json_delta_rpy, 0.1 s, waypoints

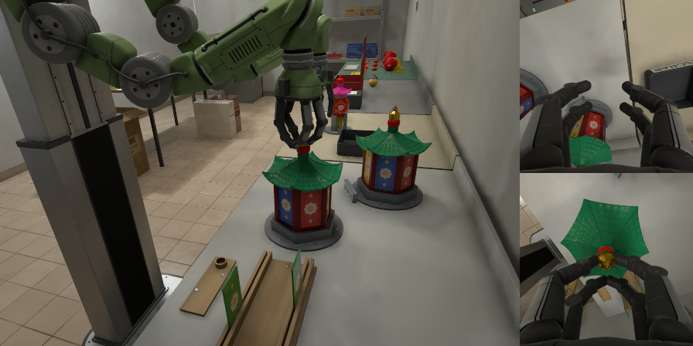R 550 -30 227, 0 -1 -100, 92 -40 0, 19, tips 17 -17 145, 18 18 145, -18 5 145, -18 -4 145. L 535 325 180, 7 -2 -100, 26 97 0, 44, tips 18 30 147, 18 -30 146, -18 -30 147, -18 30 147. Base. Camera 704 -679 473, -32 84 -43, 94 33 -6

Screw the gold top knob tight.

{"right": {"position": {"x": 0.2, "y": 0.2, "z": 0.8}, "rotation": {"roll": 0.1, "pitch": -0.1, "yaw": -0.4}, "grip": 0.17, "thumb": {"thumb_x": 0.0, "thumb_y": -1.0, "thumb_z": 0.0}, "index": {"index_x": 0.0, "index_y": 1.0, "index_z": 0.0}, "middle": {"middle_x": 0.0, "middle_y": 1.0, "middle_z": 0.0}, "ring": {"ring_x": 0.0, "ring_y": -1.0, "ring_z": 0.0}}, "left": {"position": {"x": -0.1, "y": 0.3, "z": 0.0}, "rotation": {"roll": 0.0, "pitch": -0.8, "yaw": 0.5}, "index": {"index_x": 0.0, "index_y": -0.3, "index_z": 0.1}, "middle": {"middle_x": 0.0, "middle_y": -0.5, "middle_z": -0.8}, "ring": {"ring_x": 0.0, "ring_y": 0.2, "ring_z": -0.5}}, "base": {"forward": -0.1, "left": -0.5, "turn_left": 0.0}}
